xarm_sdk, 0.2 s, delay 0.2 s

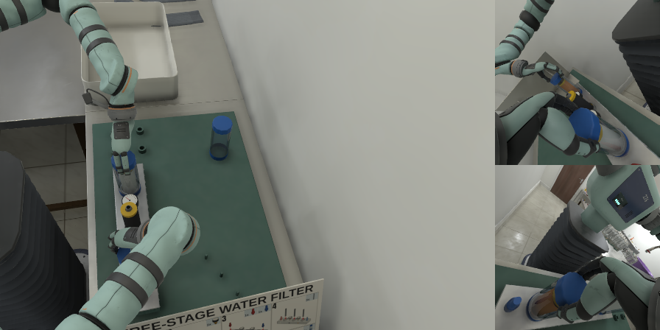R 402 -195 185, 0 0 -100, -82 57 0, 51, tips 13 7 105, 18 72 106, 3 71 105. L 402 54 184, 0 0 -100, 5 100 0, 51, tips 16 -6 105, 17 -70 105, 3 -70 105. Base. Camera 462 -525 985, 25 53 -81, 96 -24 14
right.set_servo_cartesian([402.2, -195.3, 185.0, 179.9, -0.3, -124.7])
right.set_gripper_position(539)
right.move_thumb(13.1, 7.4, 104.9)
right.move_index(18.3, 71.6, 105.7)
right.move_middle(3.5, 70.7, 105.0)
left.set_servo_cartesian([401.7, 53.5, 184.3, -179.9, -0.2, 177.0])
left.set_gripper_position(541)
left.move_thumb(16.4, -6.4, 104.7)
left.move_index(17.4, -70.3, 105.4)
left.move_middle(2.9, -70.3, 105.5)
base.move(0.0, 0.0, 0.0)

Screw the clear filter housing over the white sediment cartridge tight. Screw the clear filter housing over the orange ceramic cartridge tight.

right.set_servo_cartesian([402.0, -195.1, 185.1, 179.8, -0.3, -124.8])
right.set_gripper_position(384)
right.move_thumb(13.1, 21.9, 103.7)
right.move_index(17.9, 64.5, 105.5)
right.move_middle(3.2, 66.0, 104.3)
left.set_servo_cartesian([402.4, 53.9, 184.7, -180.0, -0.4, 179.5])
left.set_gripper_position(614)
left.move_thumb(16.9, -1.2, 104.7)
left.move_index(16.5, -75.5, 105.4)
left.move_middle(2.9, -75.0, 105.5)
base.move(0.0, -0.1, 0.0)
